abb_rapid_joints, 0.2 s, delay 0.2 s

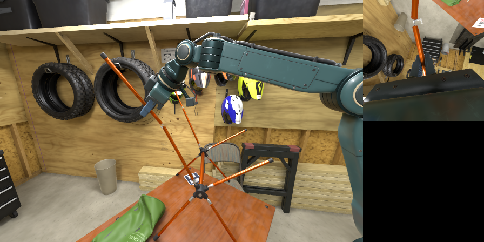R joints -31 16 64 10 53 -36, 522 275 561, 67 28 -69, -67 62 -40, 10. Camera 95 445 643, 78 -58 -25, -59 -80 0
MoveAbsJ [-30.9,16.1,64.4,9.9,53.2,-35.8], vmax, fine, tool0;
g_MoveTo 10.0;

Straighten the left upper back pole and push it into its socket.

MoveAbsJ [-29.4,16.1,65.1,6.4,53.4,-31.1], vmax, fine, tool0;
g_MoveTo 0.0;
